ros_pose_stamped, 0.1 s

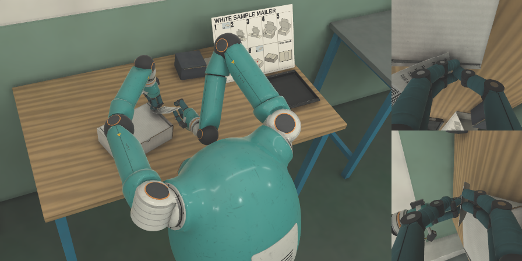R 459 -157 951, 92 -17 -34, -35 -2 -94, 16, tips 0 -17 145, 12 16 147, -12 16 147. L 564 -120 900, 1 -20 -98, 100 4 0, 0, tips 0 2 142, 12 -3 145, -12 -4 145. Base. Camera -416 582 2123, 48 -46 -75, -61 -78 10
right_pose: {position: {x: 0.4593, y: -0.1569, z: 0.9515}, orientation: {x: -0.550, y: 0.608, z: -0.453, w: 0.350}}
right_gripper: {position: 0.0163}
right_thumb: {thumb_x: 0.0000, thumb_y: -0.0172, thumb_z: 0.1455}
right_index: {index_x: 0.0115, index_y: 0.0165, index_z: 0.1471}
right_middle: {middle_x: -0.0115, middle_y: 0.0159, middle_z: 0.1466}
left_pose: {position: {x: 0.5639, y: -0.1197, z: 0.8997}, orientation: {x: 0.691, y: 0.716, z: -0.070, w: 0.074}}
left_gripper: {position: 0.0000}
left_thumb: {thumb_x: 0.0000, thumb_y: 0.0025, thumb_z: 0.1421}
left_index: {index_x: 0.0115, index_y: -0.0031, index_z: 0.1452}
left_middle: {middle_x: -0.0115, middle_y: -0.0036, middle_z: 0.1449}
base: {forward: 0.0000, left: 0.0000, turn_left: 0.000}

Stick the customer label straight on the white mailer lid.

right_pose: {position: {x: 0.4607, y: -0.1570, z: 0.9435}, orientation: {x: -0.550, y: 0.608, z: -0.453, w: 0.350}}
right_thumb: {thumb_x: 0.0000, thumb_y: -0.0169, thumb_z: 0.1454}
right_index: {index_x: 0.0115, index_y: 0.0164, index_z: 0.1468}
right_middle: {middle_x: -0.0115, middle_y: 0.0165, middle_z: 0.1465}
left_pose: {position: {x: 0.5639, y: -0.1197, z: 0.8989}, orientation: {x: 0.691, y: 0.716, z: -0.071, w: 0.074}}
left_thumb: {thumb_x: 0.0000, thumb_y: -0.0075, thumb_z: 0.1361}
left_index: {index_x: 0.0115, index_y: 0.0049, index_z: 0.1412}
left_middle: {middle_x: -0.0115, middle_y: 0.0044, middle_z: 0.1409}
base: {forward: 0.0001, left: -0.0001, turn_left: 0.000}
